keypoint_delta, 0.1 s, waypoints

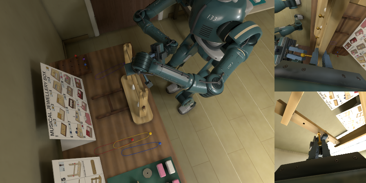R 25 771 536, -71 -28 -65, 17 82 -54, 12. L -21 770 487, -14 90 41, -96 -2 -29, 13. Base. Camera 1097, -1 90 44, 100 2 0

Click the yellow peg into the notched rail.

R492500497502510493498490506 L497516500517500504491499495 B500500500
